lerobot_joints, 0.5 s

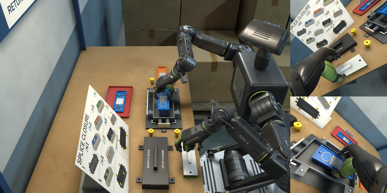R joints 105 21 -89 111 67 -90 90, 460 -3 70, 2 0 -100, 100 0 2, 33, tips 14 14 124, 15 81 125, 7 44 65, -10 42 58, -21 41 53. L joints 139 93 -113 135 81 -83 43, 358 342 82, 0 0 -100, -100 0 0, 61, tips 15 -9 125, 24 -85 126, 7 -85 125, -10 -40 66, -21 -39 60. Torso joints 241. Base. Camera 491 1135 996, 4 -78 -63, -100 -3 -2
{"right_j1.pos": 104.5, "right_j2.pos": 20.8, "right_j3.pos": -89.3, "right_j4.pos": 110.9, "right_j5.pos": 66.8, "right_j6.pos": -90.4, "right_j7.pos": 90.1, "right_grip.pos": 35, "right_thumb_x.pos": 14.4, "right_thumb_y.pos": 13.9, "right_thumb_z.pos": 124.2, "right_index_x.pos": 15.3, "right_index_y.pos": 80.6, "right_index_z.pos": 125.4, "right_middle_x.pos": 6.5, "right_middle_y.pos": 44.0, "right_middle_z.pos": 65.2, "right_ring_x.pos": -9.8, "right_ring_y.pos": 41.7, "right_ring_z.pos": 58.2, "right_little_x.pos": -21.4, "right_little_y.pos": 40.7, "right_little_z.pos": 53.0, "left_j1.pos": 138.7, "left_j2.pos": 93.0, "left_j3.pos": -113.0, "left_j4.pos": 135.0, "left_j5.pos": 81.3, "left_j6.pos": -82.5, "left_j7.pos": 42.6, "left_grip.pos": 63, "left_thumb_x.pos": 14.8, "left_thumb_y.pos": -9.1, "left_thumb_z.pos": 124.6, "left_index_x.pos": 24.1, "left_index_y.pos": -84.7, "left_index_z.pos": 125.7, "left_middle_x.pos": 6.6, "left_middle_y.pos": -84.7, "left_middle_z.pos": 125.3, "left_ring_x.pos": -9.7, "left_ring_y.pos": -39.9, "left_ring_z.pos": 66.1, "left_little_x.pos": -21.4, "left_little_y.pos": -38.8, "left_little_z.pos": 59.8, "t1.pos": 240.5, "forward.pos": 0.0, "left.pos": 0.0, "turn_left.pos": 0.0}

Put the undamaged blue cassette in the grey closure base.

{"right_j1.pos": 102.4, "right_j2.pos": 20.8, "right_j3.pos": -90.8, "right_j4.pos": 111.8, "right_j5.pos": 64.2, "right_j6.pos": -89.5, "right_j7.pos": 91.5, "right_grip.pos": 19, "right_thumb_x.pos": 14.7, "right_thumb_y.pos": 20.9, "right_thumb_z.pos": 123.5, "right_index_x.pos": 15.8, "right_index_y.pos": 73.8, "right_index_z.pos": 124.9, "right_middle_x.pos": 6.5, "right_middle_y.pos": 44.1, "right_middle_z.pos": 65.9, "right_ring_x.pos": -9.9, "right_ring_y.pos": 41.9, "right_ring_z.pos": 57.9, "right_little_x.pos": -20.9, "right_little_y.pos": 40.7, "right_little_z.pos": 53.0, "left_j1.pos": 138.7, "left_j2.pos": 93.0, "left_j3.pos": -113.0, "left_j4.pos": 135.0, "left_j5.pos": 81.3, "left_j6.pos": -82.5, "left_j7.pos": 42.6, "left_grip.pos": 63, "left_thumb_x.pos": 14.8, "left_thumb_y.pos": -9.4, "left_thumb_z.pos": 124.6, "left_index_x.pos": 24.1, "left_index_y.pos": -84.4, "left_index_z.pos": 125.7, "left_middle_x.pos": 6.6, "left_middle_y.pos": -85.2, "left_middle_z.pos": 125.3, "left_ring_x.pos": -9.8, "left_ring_y.pos": -40.2, "left_ring_z.pos": 65.9, "left_little_x.pos": -21.2, "left_little_y.pos": -38.8, "left_little_z.pos": 59.8, "t1.pos": 240.5, "forward.pos": 0.0, "left.pos": 0.0, "turn_left.pos": 0.0}
